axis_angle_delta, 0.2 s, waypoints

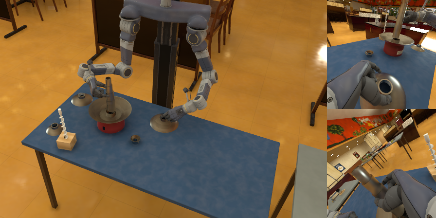R 495 -212 255, 4 97 -24, 100 -4 -1, 23, tips 14 21 124, 14 72 125, 6 45 63, -10 43 56, -22 42 51. L 389 116 83, -42 -54 -73, -79 61 0, 49, tips 15 -3 124, 15 -91 125, 6 -44 74, -10 -40 66, -22 -39 60. Base. Camera 1826 325 1338, -76 -12 -64, -21 98 6

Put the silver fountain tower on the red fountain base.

right position: -0.6 -0.5 -1.1; rotation: -0.87 -0.49 0.00 0.7; gripper: 0.8; thumb: 0.4 3.0 -0.9; index: 0.5 -3.0 -1.0; middle: 0.0 0.0 0.0; ring: 0.0 0.0 0.0; little: 0.0 0.0 0.0
left gripper: 4.8; thumb: 0.0 0.0 0.0; index: 0.0 0.0 0.0; middle: 0.0 0.0 0.0; ring: 0.0 0.0 0.0; little: 0.0 0.0 0.0
base: 0.0 0.0 0.0
